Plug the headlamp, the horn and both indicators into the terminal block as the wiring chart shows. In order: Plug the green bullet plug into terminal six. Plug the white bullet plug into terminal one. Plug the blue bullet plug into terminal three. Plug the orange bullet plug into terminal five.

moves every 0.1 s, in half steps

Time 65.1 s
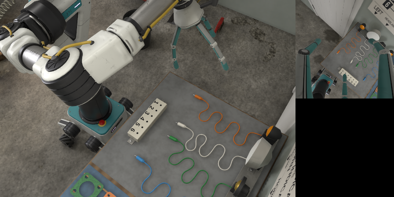C558 R535666394539591488460505409175t500404700i583548700m417548700e452611335

R499498504t500502500i498499500m502499500
Rt500504500i495497501m505497501
Rt500522506i481489506m519489506
Rt500522505i481489505m519489505
Rt500522505i481489505m519489505
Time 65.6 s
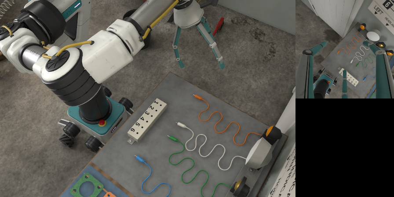C558 R535666394539591488460505409136t500426705i565537705m435537705e452611335

Rt500523503i480489503m520489503
Rt500523502i480489502m520489502
Rt500523501i480489501m520489501
Rt500522500i481489500m519489500
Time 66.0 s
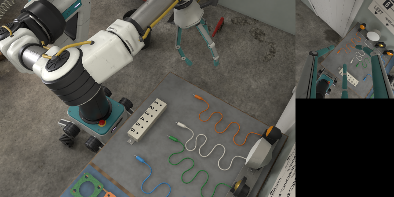C558 R535666394539591488460505409081t500454707i541524707m459524707e452611335

Rt500522498i485491498m515491498
Rt500522497i489493498m511493498
Rt500522496i493495497m507495497
Rt500521495i493496497m507496497
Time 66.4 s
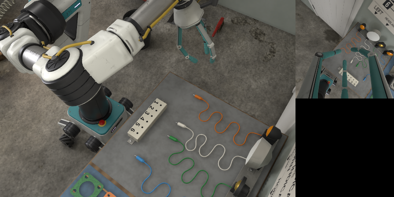C558 R535666394539591488460505409039t500483704i526515704m474515704e452611335

Rt500521494i493496497m507496497
Rt500521493i493497497m507497497
Rt500520492i494497497m506497497
Rt500519491
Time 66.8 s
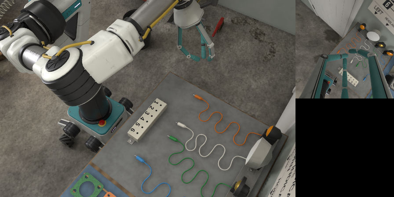C558 R535666394539591488460505409022t500510694i518511700m482511700e452611335

R499498504t500519490
R499496506t500518489
Rt500517488
Rt500517487
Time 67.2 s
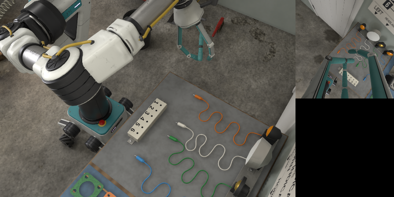C558 R535666394539591488460505409036t500534680i517510700m483510700e452611335

Rt500516487
Rt500513487
Rt500508490
R498498502t500505492
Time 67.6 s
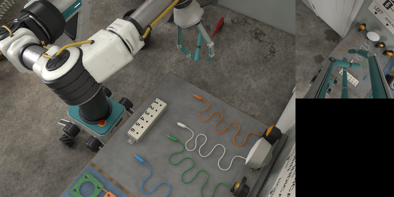C558 R535666394539591488460505409047t500550664i517510700m483510700e452611335

R488504486493498503500t500503492
R465512447478496508500t500503493e473484483
R427524396460492517500t500502494e445468468
R384530341444488529500e411450454
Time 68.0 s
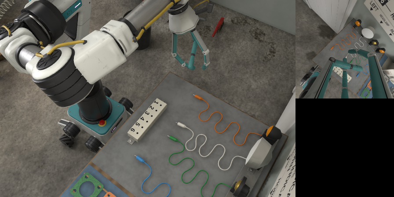C558 R528668383534591476463490408049t500553655i517510700m483510700e448609333

R340532303436486541500e385440449
R304528287433486555500t500500499e367442446
R282522295440488563500e362448453
R283516324450492564500e369460461
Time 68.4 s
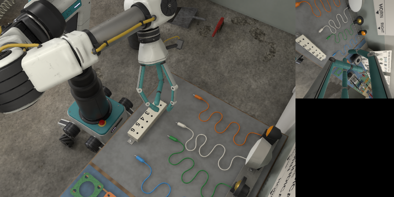C558 R496673347513584447479450416049t500553654i517510700m483510700e428599324

R310508367464496557500e389472470
R359504414476498543500e420484480
R417500455487500528500e455492490
hold
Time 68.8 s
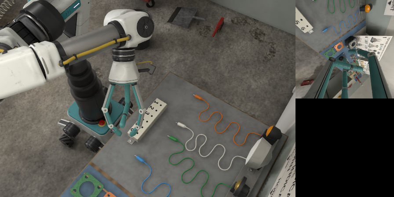C558 R473674331497577437493436423049t500553654i517510700m483510700e413595320

hold
R498498502
hold
hold
B500499501
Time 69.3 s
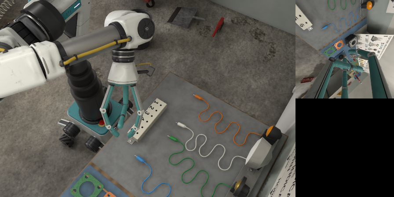C558 R472674331495577436494436424049t500553654i517510700m483510700e413595320

B499496508
B497491518
R498498502 B494485530
B492479540
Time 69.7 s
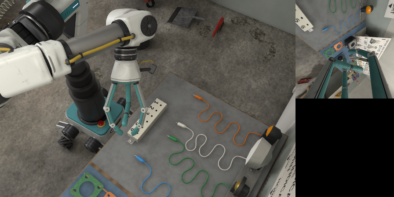C558 R476674333498577436498436424049t500553654i517510700m483510700e416595318

B491473550
B491469559
B490466566
B489464571
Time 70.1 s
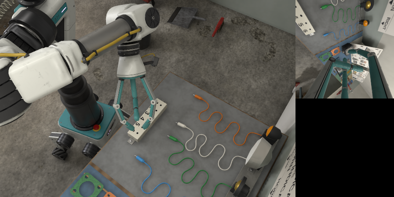C558 R484674337509577436511436424049t500553654i517510700m483510700e427595313

B488462574
B488461576
B488461577
B488461576
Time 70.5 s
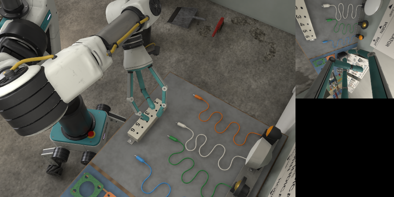C558 R493674346523577440528436429049t500553654i517510700m483510700e444595310

B488463572
B489465567
B490469561
B492473553
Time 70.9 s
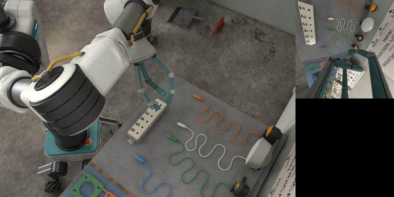C558 R500674356535577446543436436049t500553654i517510700m483510700e460595311

B493478543
B494483533
B496489522
B498495510
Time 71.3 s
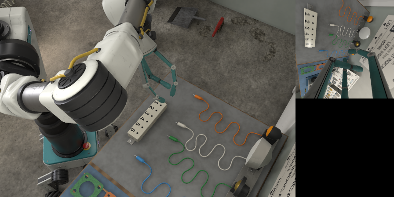C558 R503674361541577450549436441049t500553654i517510700m483510700e468595313

hold
hold
hold
hold
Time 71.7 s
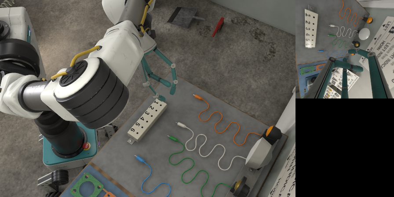C558 R503674362541577450549436441049t500553654i517510700m483510700e468595313

hold
R510506488503496517500e488502476
R524514478506494534500e485510459
R541526465512490549500
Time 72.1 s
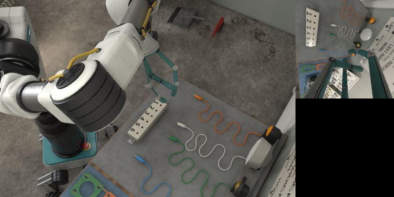C558 R504675361536580452555440442049t500553654i517510700m483510700e467595310

R548538458516490560500
R551552454523490565500
R551564454531492566500
R546574457539492564500
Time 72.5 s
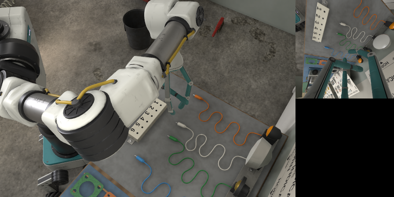C558 R510684354507593463574470440049t500553654i517510700m483510700e468606301

R542582459549492557500
R535590464556492551500
R529596464561492543500
R522600469564492538500
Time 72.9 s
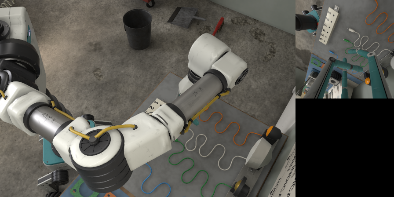C558 R515698350478597491580513441049t500553654i517510700m483510700e470622292

R519604475563490532500
R511610482553492524500
R508610487538494515500
R503580494521496508500
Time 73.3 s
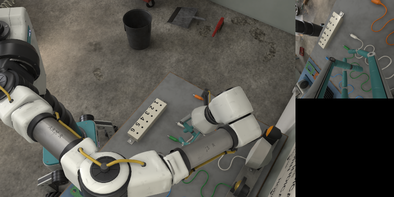C558 R517716348462591519578542453049t500553654i517510700m483510700e469638287

R498544498
hold
hold
hold
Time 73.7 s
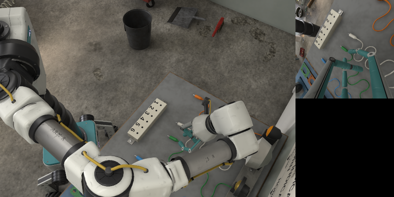C558 R517722348460589522577545456049t500553654i517510700m483510700e469641286

hold
hold
R484512511503500505500
R470528519508500512500
R466546522511500516500
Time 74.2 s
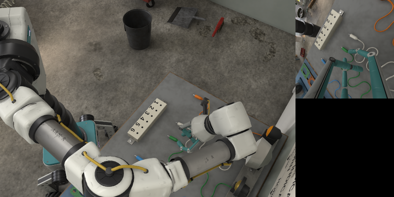C558 R515723349458588523576548457049t500553654i517510700m483510700e469643286

R468552519511502516500e512530510
R479546513508502512500e510526510
R486532508
R493520505502500502500
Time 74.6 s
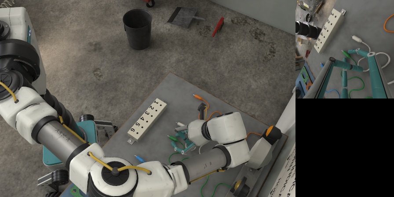C558 R511731352452583528572556459049t500553654i517510700m483510700e470647287

R495512503
hold
Ri501502500m500502500
Ri501503501m500504501
Ri502505501m500506501
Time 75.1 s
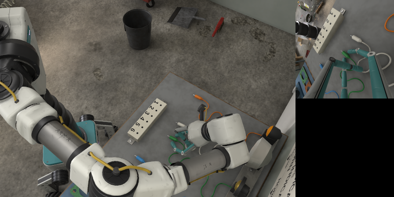C558 R511732352452583528572556459048t500553654i517509699m483508699e471647288

Ri502506502m501508502
Ri503507502m501509502
Ri482492493m519493493
hold
Ri484491494m515493494
R498498502i488498496m512498496
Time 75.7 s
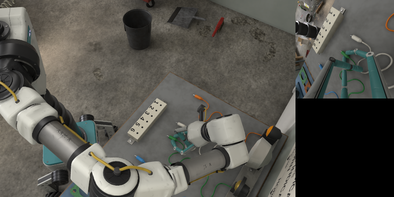C558 R511733352452583528572556459038t500553654i511503696m490504696e471648288

Ri489500497
Ri489501497
hold
hold
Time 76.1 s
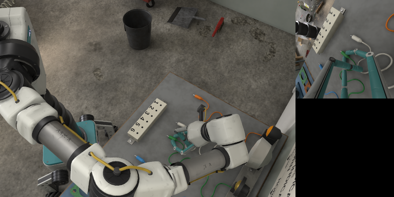C558 R511733352452583528572556459038t500553654i510504696m490505696e471648288

hold
hold
R495462503491502494500
R491426505481504491500
R482396509467506480500
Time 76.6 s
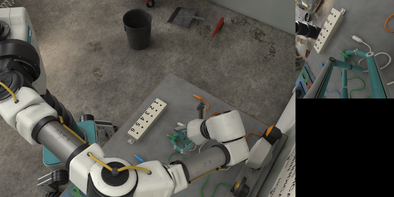C558 R510729352454585525573553456038t500553654i510504696m490505696e470645287

R471386513456506474500
R460388517447506468500e487412502
R450394520443506464500e491408515
R439408522442504459500e494408521
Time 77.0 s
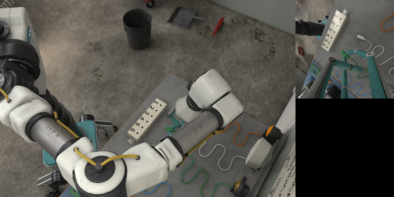C558 R506712352469595502578527443038t500553654i510504696m490505696e468631286

R431422522443504455500
R423440521444502451500
R421458521448502450500
R420476518454502447500
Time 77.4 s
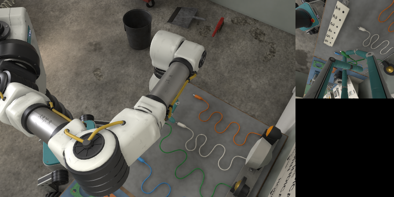C558 R496701354495596472579486440038t500553654i510504696m490505696e468617293

R422492519458502448500
R426506515467500447500
R432516514470500450500e537454602
R441526514476502451500e543466615
